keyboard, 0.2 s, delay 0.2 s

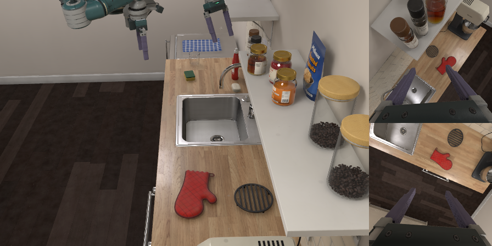R -175 636 1353, 3 100 2, 30 1 -95, 80. L 134 616 1433, 27 91 -31, -75 0 -66, 80. Camera 1343, -2 59 81, 100 3 0

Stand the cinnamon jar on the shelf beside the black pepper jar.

esc
